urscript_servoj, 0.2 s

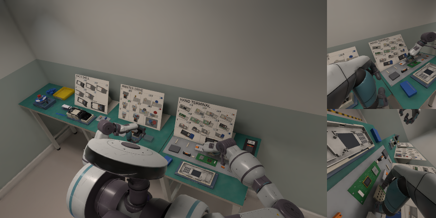R joints 75 39 -67 97 67 -45 -51, 759 -46 23, 47 0 -88, -1 100 0, 26, tips 22 26 153, 22 90 155, 9 54 84. L joints 22 36 25 125 71 -86 4, 551 370 189, 4 -40 -92, -96 25 -15, 14, tips 24 -34 133, 26 -82 135, 9 -54 93. Torso joints 475. Base. Camera -170 -356 1259, 63 44 -64, 47 -87 -13
servoj([1.3032, 0.6869, -1.1653, 1.6953, 1.1773, -0.7891, -0.8936]) # right
rq_move(200) # right
set_thumb([0.022, 0.026, 0.153]) # right
set_index([0.022, 0.090, 0.155]) # right
set_middle([0.009, 0.054, 0.084]) # right
servoj([0.3806, 0.6328, 0.4381, 2.1778, 1.2354, -1.4935, 0.0737]) # left
rq_move(225) # left
set_thumb([0.024, -0.034, 0.133]) # left
set_index([0.026, -0.082, 0.135]) # left
set_middle([0.009, -0.054, 0.093]) # left
set_torso([0.475])
set_base([0.000, 0.000, 0.0000])

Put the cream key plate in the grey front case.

servoj([1.3100, 0.6887, -1.1630, 1.7033, 1.1766, -0.8006, -0.8857]) # right
rq_move(232) # right
set_thumb([0.022, 0.032, 0.152]) # right
set_index([0.023, 0.082, 0.154]) # right
set_middle([0.009, 0.054, 0.081]) # right
set_thumb([0.025, -0.035, 0.133]) # left
set_index([0.026, -0.083, 0.135]) # left
set_middle([0.009, -0.054, 0.092]) # left
set_base([0.000, 0.000, 0.0002])
